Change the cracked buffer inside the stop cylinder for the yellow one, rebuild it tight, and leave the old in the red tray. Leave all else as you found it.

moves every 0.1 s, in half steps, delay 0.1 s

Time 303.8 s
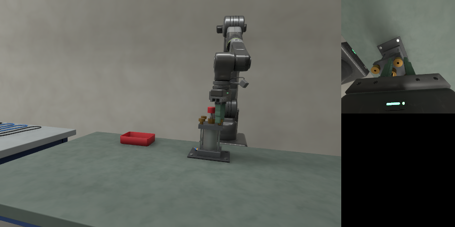C509 R555536456500600500476501403030e581425527

R500500500498378500500
R500498502500378500500
R500498502500380502500
R500500502500388500470
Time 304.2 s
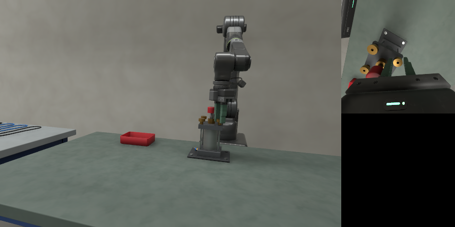C509 R555536456500600500561500420030e582425527

R500500502500428500500
R500500500500472500500
hold
hold
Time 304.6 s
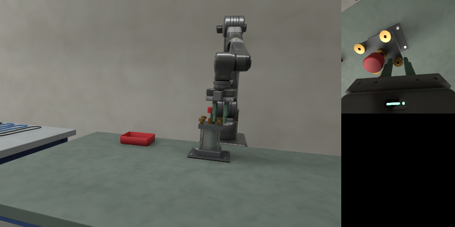C509 R555536456500600500583500444025e581425527

hold
hold
hold
R500498502500548500500
R500498502500598500500
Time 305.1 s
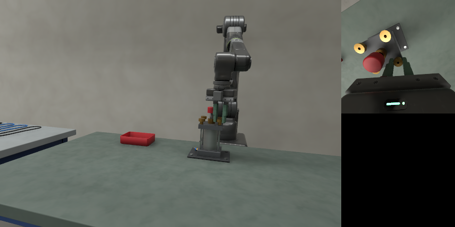C509 R555536456500600500575500434024e581425527

R500500502500620500500
R500500502500620500500
R500500502500620500500
R500500502500622500500
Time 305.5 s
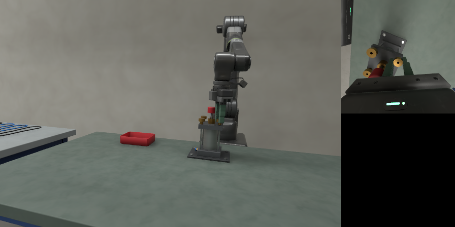C509 R555536456500600500496500400024e581425527

R500500502500622500500
R500500502500620500500
R500500502500620500500
R500500502500622500500
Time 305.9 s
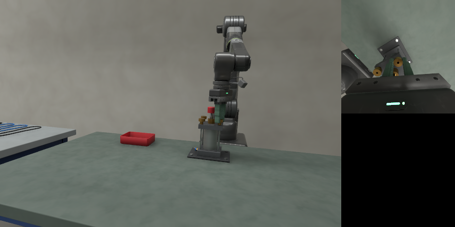C509 R555536456500600500419500441024e581425527

R502500502500622500500
R502500502500620500500
R502500502500620500500
R502500502500622500500
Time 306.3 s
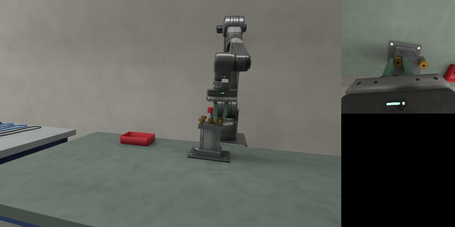C509 R555536456500600500407500537024e582425527

R502500502500622500500
R502500502500620500500
R502500502500620500500
R502500502500622500500
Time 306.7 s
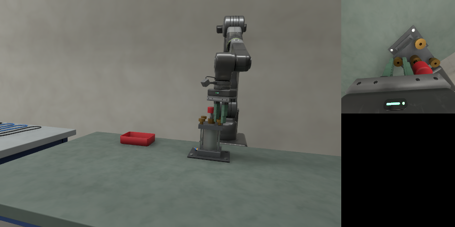C509 R555536456500600500460500592024e582425527

R500500502500622500500
R500500502500620500500
R500500502500620500500
R500500502500620500500
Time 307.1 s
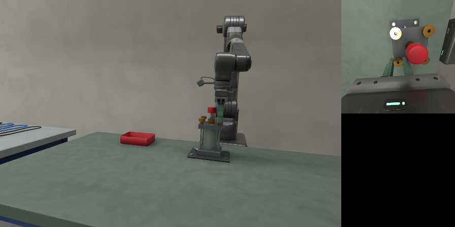C509 R555536456500600500547500589024e582425527

R500500502500622500500
R500500502500614500510
R500500502500572500506
R502500502500520500500
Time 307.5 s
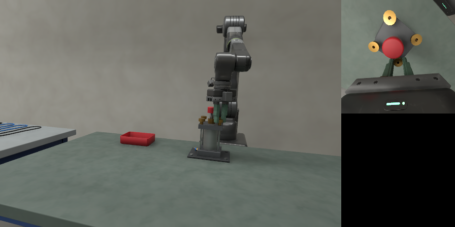C509 R555536456500600500594500533033e582425527

R500500502500456500500
R500498502500406500500
R498498502500384500500
R500498500500380500500
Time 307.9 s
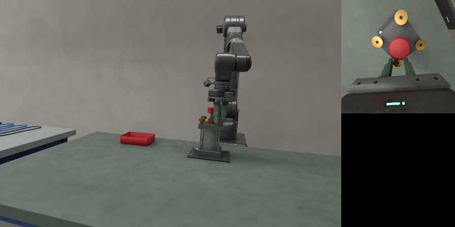C509 R555536456500600500554500584030e582425527

R500500500500380500500
R500500500500378500500
R500500502500378500500
R500498502500380500500
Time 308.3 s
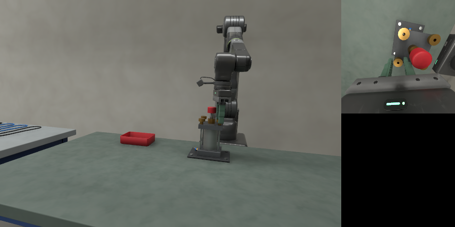C509 R555536456500600500479500598030e582425527

R500498502500380500500
R500500500500380500500
R500500500500378500500
R500500502500378500500
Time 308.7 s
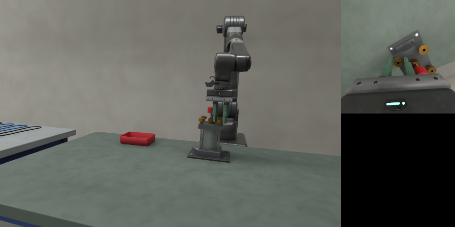C509 R555536456500600500411500545030e582425527

R500498502500380500500
R500498502500380500500
R500500500500380502500
R500500500500378502500
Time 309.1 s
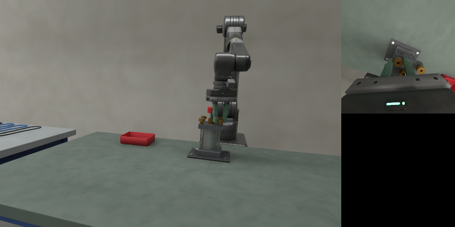C509 R555536456500600500409500459030e582425527

R500500502500378500500
R500498502500380500500
R500498502500380500500
R500500502500380500500
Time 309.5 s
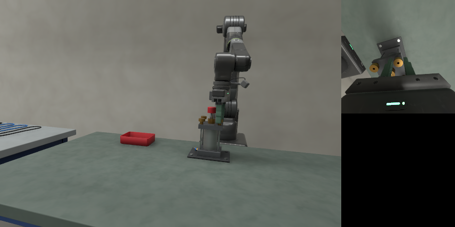C509 R555536456500600500476500403030e582425527

R500500502500380500500
R500500500500378500500
R500498500500378500500
R500498502500388500470
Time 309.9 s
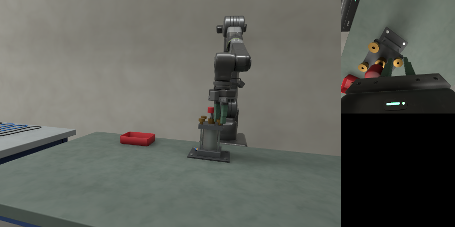C509 R555536456500600500561500421030e581425527

R500498502500428500500
R500500502500470500500
hold
hold
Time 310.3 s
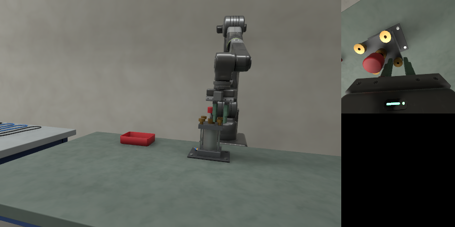C509 R555536456500600500583500445026e582425527

hold
hold
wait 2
R500500500500550500500
R500500500498600500500
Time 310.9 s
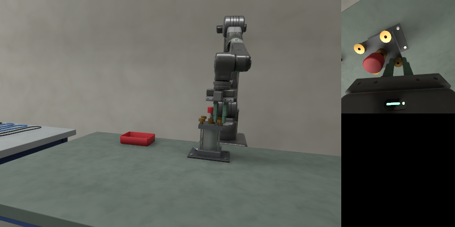C509 R555536456500600501575500434023e581425527

R500500500498620500500
R500500500500620500500
R500500500500620500500
R500500500500622500500
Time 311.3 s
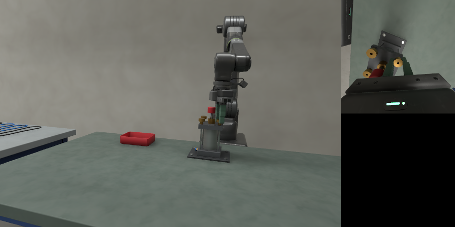C509 R555536456500600500496500400023e581425527

R500500500500622500500
R500500500500620500500
R500500500500620500500
R500500500500622500500
